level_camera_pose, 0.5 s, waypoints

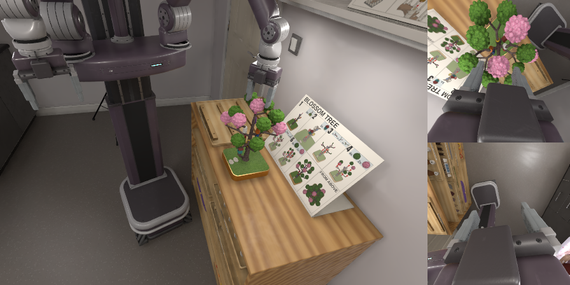R -396 315 519, 0 100 0, -87 0 -50, 94. L 181 374 684, -1 100 0, -81 -1 59, 64. Base. Camera 701, 4 65 76, 100 -6 0
R401579380500600500413500450094 L545593421499600500419499559064 B500500500

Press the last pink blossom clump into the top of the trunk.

L532583432499600500419499559064
